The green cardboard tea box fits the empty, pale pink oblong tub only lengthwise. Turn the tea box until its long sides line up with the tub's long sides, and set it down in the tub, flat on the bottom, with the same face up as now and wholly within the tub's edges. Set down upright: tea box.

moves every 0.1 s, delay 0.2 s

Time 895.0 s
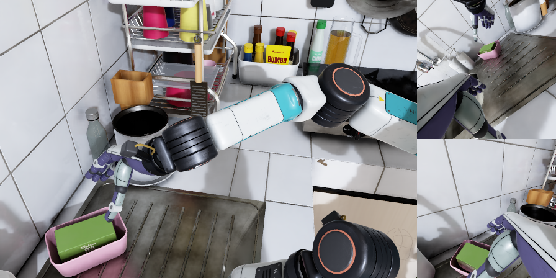C538 R453620368444576469450498586093t515490622i521603619m504605623r488606619l472602598e565588402 L520636321500600500598500480093t515510622i521397619m504395623r487394619l472398598e553620240

hold
hold
hold
hold
hold
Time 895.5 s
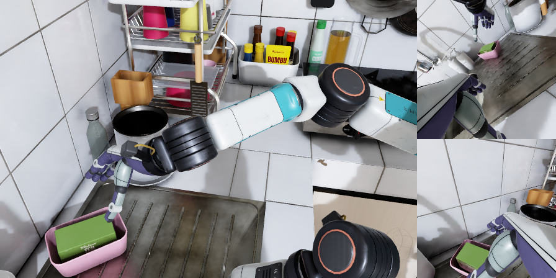C538 R453620368444576469450498586093t515490622i521603619m504605623r488606620l472602598e565588402 L520636321500600500598500480093t515510622i521397619m504395623r487394619l472398598e553620240

hold
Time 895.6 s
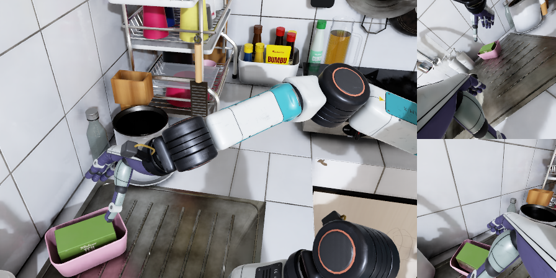C538 R453620368444576469450498586093t515490622i521603619m504605623r488606620l472602598e565588402 L520636321500600500598500480093t515510622i521397619m504395623r487394619l472398598e553620240

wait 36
R501498500
L500500500
hold
hold
hold
hold
hold
hold
hold
hold
hold
hold
hold
hold
hold
hold
hold
hold
hold
hold
hold
hold
hold
hold
hold
hold
hold
hold
hold
L501499500
hold
hold
R500500502 L500500501
hold
hold
hold
hold
hold
R500499499500499500500
hold
hold
hold
hold
hold
hold
hold
R502499500
R502499500 L501499500
R500500500
R499500499
hold
R500499499
hold
hold
R501499501
hold
hold
R501499500
hold
hold
hold
hold
hold
hold
hold
hold
hold
hold
hold
R500500501
hold
R501499501
hold
hold
hold
R500499499
hold
hold
hold
hold
hold
hold
hold
hold
hold
hold
L501499499
R500500500
R500500499
hold
hold
hold
hold
L501499501
done
